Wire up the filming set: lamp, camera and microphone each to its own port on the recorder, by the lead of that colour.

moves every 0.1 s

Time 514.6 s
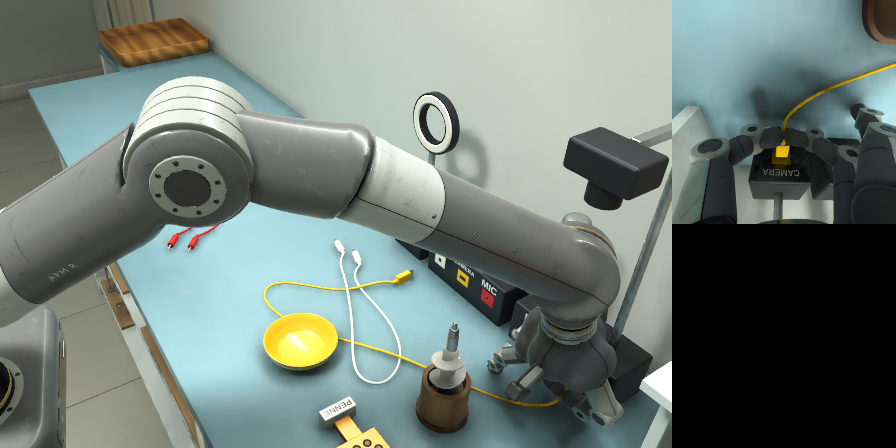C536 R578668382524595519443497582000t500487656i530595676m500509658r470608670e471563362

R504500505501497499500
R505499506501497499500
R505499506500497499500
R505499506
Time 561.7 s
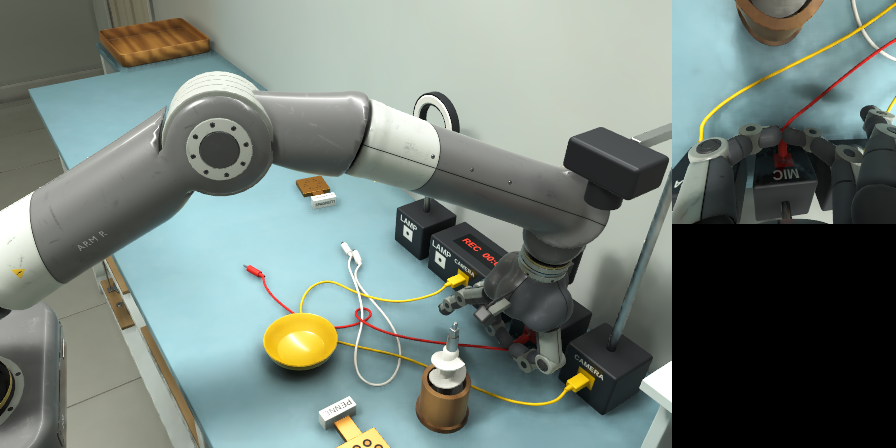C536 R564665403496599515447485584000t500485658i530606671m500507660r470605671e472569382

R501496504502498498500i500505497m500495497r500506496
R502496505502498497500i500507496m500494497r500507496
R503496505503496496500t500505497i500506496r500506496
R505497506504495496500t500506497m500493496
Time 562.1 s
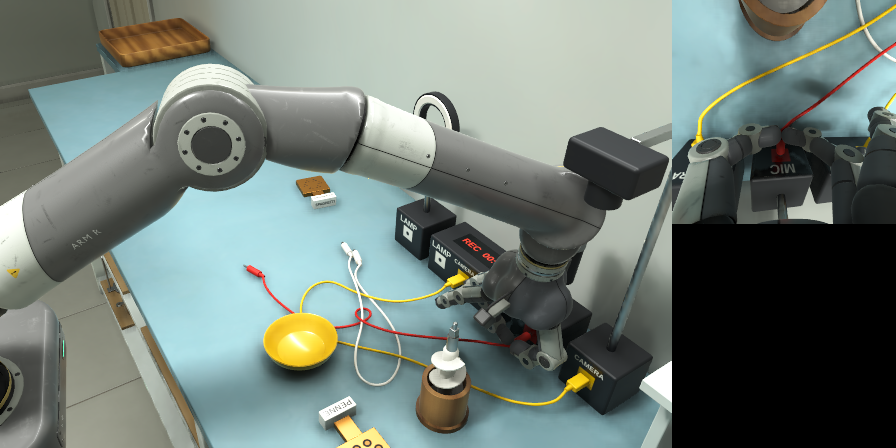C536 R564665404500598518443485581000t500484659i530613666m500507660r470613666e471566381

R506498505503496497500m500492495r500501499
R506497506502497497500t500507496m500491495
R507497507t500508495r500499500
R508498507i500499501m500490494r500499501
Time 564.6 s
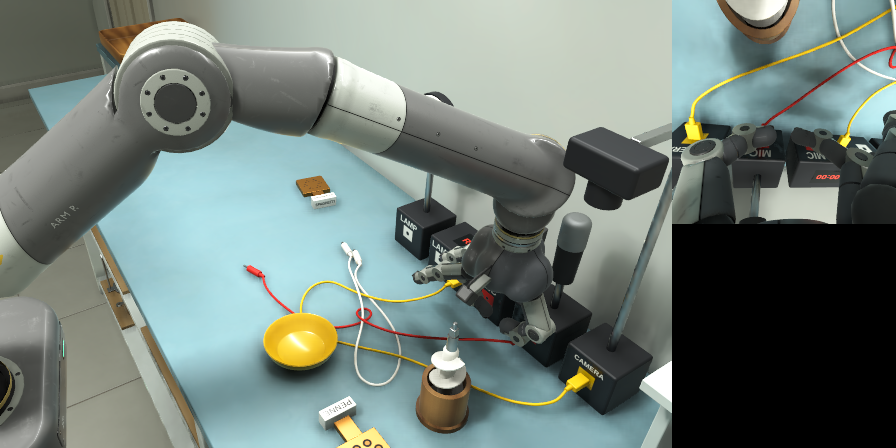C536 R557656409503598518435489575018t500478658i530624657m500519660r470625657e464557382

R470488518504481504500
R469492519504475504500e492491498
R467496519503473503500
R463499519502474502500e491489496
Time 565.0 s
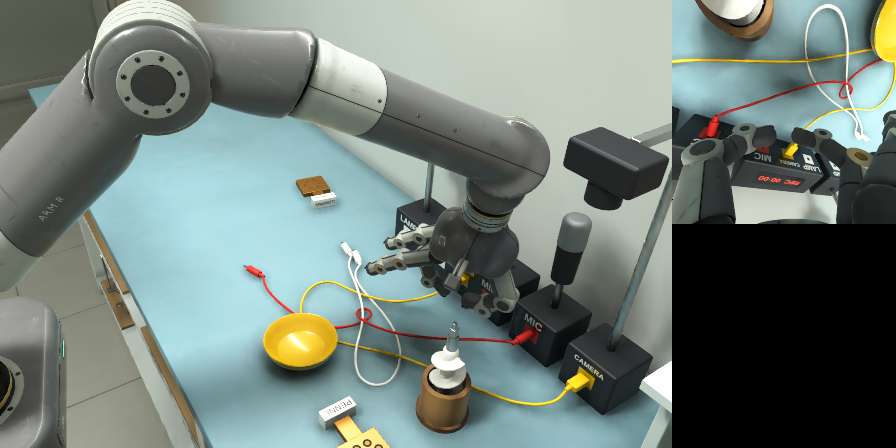C536 R543653417492597521413482546018t500478658i530624657m500519660r470625657e460551381

R458503520501476501500e489486487
R455506519500477499500e489486482
R453509520500477498500e489487482
R451509521500478498500e490488483
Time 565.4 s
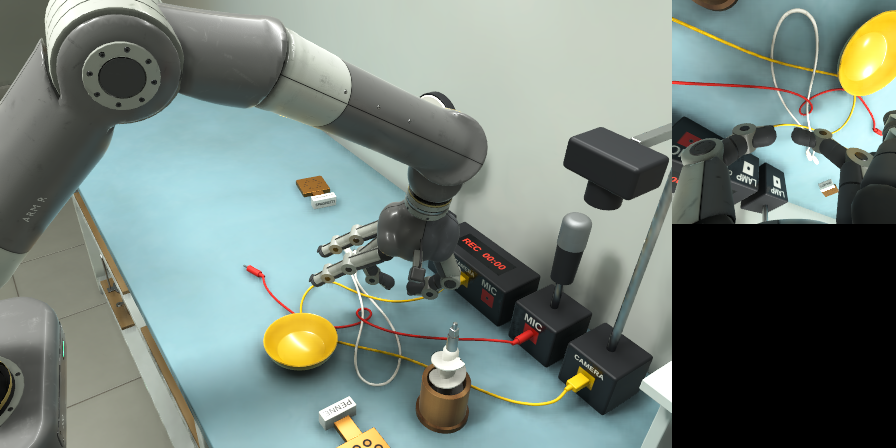C536 R523656426487598518402485513018t500478658i530624657m500519660r470625657e454545374

R451509520500479498500e492491484
R451510520500479499500e495494485
R452508521499478498500e498497488
R452506522498476498500e500499490
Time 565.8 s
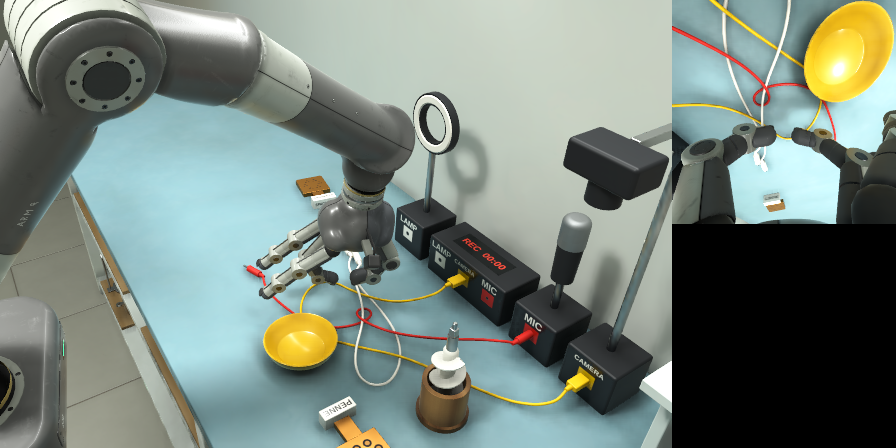C536 R501660435486598512403489480018t500478658i530624657m500519660r470625657e451541368

R453503524497475498500e500500498
R455500525496474497500e500501504
R455498526496473497500e497499512
R456498525495473497500e495498518
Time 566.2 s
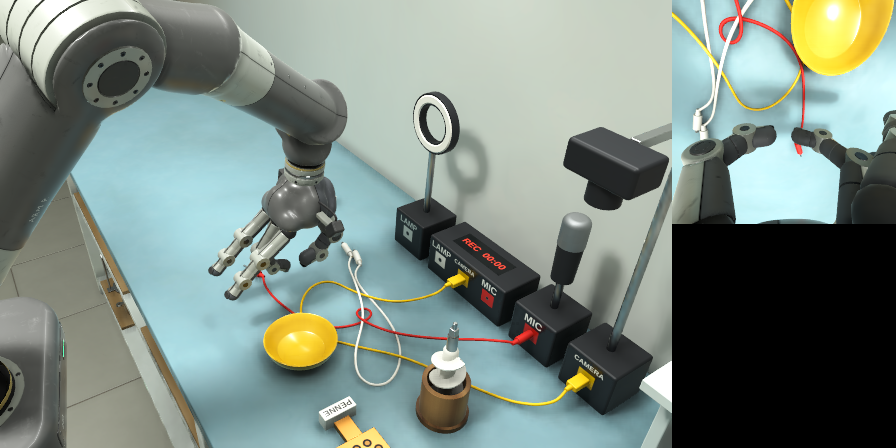C536 R482660446489599501418491443018t500478658i530624657m500519660r470625657e450541370

R460498523495475497500e499501516
R467499520496479497500e505505510
R477499513498486498500e507506505
R486499508499492499500e506505503
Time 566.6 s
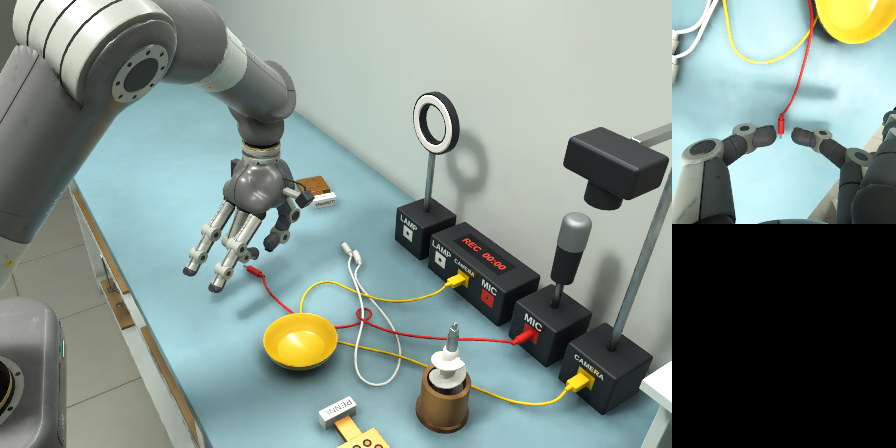C536 R469660454494600493436491423018t500478658i530624657m500519660r470625657e451542375

R494499503e503503501
R498500501500499500500
hold
hold
hold
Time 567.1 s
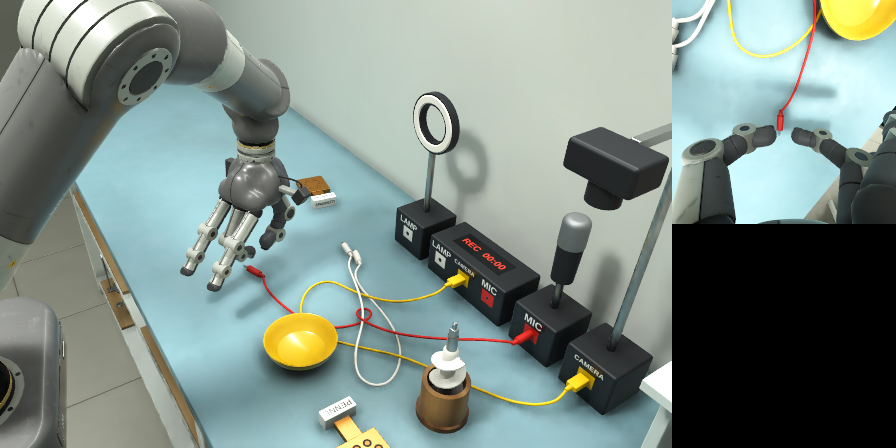C536 R468660454494600493438491422018t500478658i530624657m500519660r470625657e452543375

R501508499
R501517498500499501500
R501525498499497501500
R502527498500497500500
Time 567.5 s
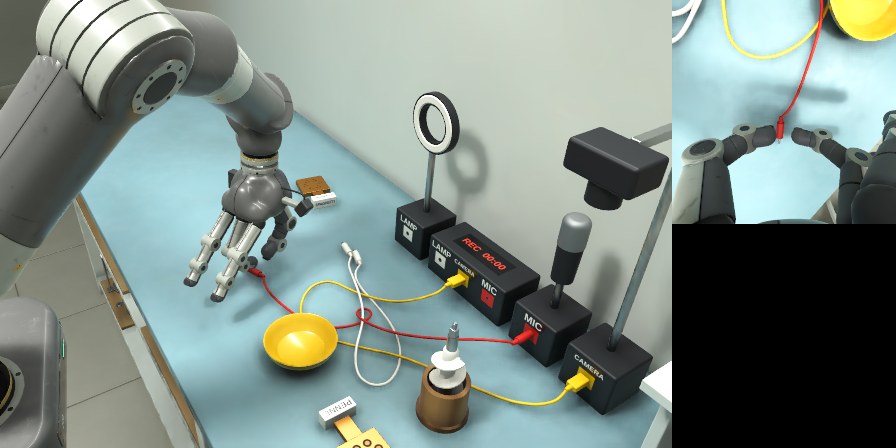C536 R468666454494599492440490421018t500478658i530624657m500519660r470625657e455546377

R501523498
R500516499
R499511500
R500507500
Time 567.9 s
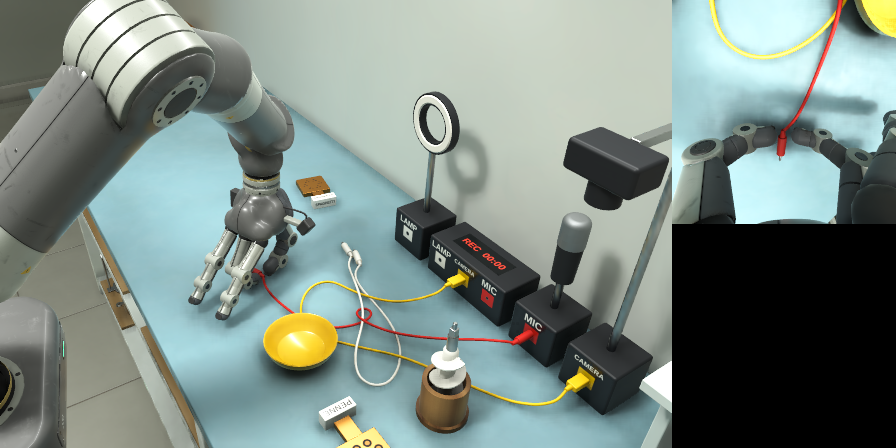C536 R469674453494600492441490420017t500479657i530624657m500519660r470625657e458549378

hold
Rt500502502m500495500
Rt500502502
Rt500502502m500495500
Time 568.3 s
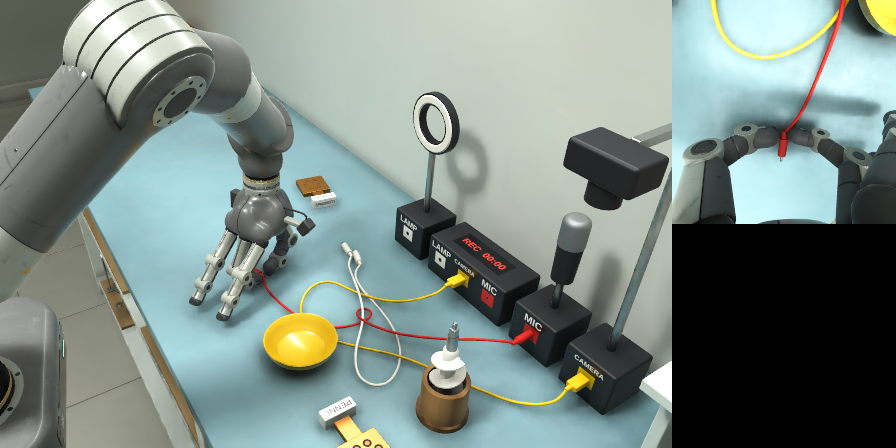C536 R469674454495600493441491420011t500481656i530624657m500516660r470625657e458549378

Rt500502502m500495500
Rt500502502m500495500
Rt500502502m500495500
Rt500502502m500495500
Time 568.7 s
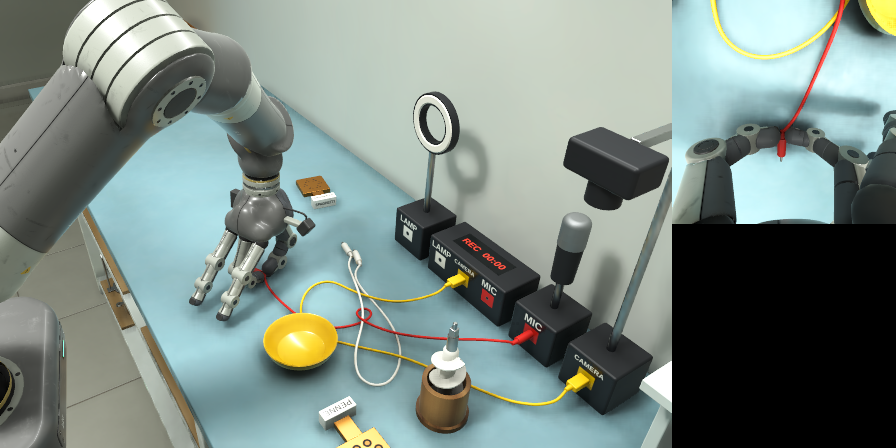C536 R469674454495600493441491420004t500484656i530624657m500511660r470625657e458549378

Rt500498501m500499499
Rt500502500i500498502m500494497r500497503
Rt500505498i500495504m500489494r500493506
Rt500507498i500493506m500486492r500493506
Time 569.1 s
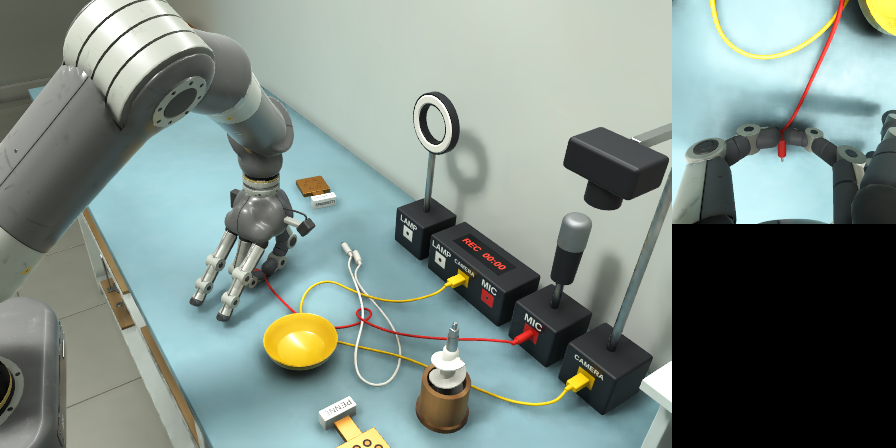C536 R469674454495600493441491420002t500484656i530622658m500509660r470622659e458549378

Ri500492506r500492506
Rt500507498i500492506r500492506
Ri500492506r500492506
Ri500492505r500492505
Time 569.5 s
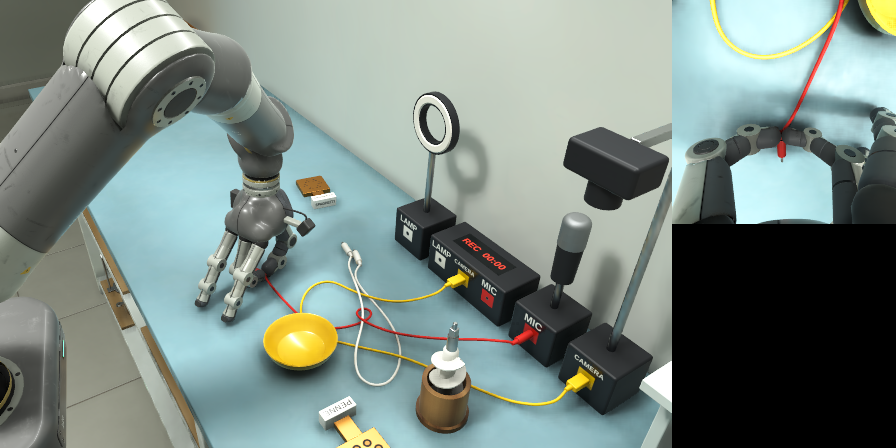C536 R469674454495600493441491420000t500484656i530613666m500507659r470612667e458549378

Ri500492505r500492505
Ri500492505r500492505
Ri500492505r500492505
Ri500492505
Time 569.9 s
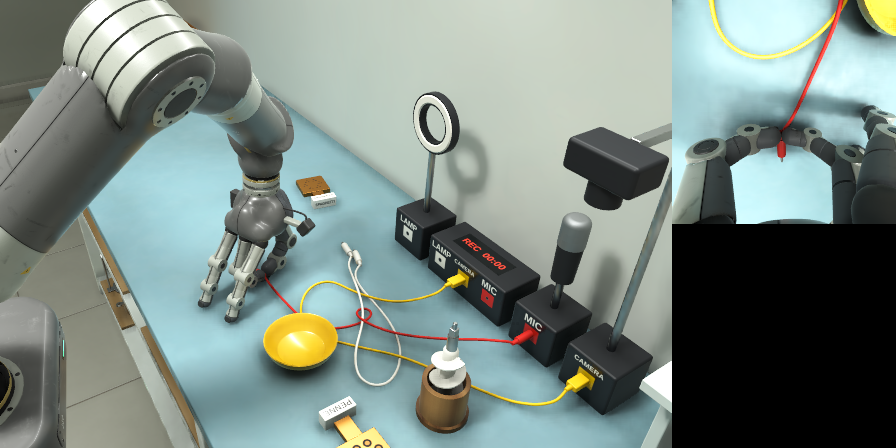C536 R469674453494600492441490420000t500484656i530606671m500507659r470606671e458549378

Ri500492504r500494503
R500501500t500508497i500491504
R500499500
R500497500i500492504r500494503
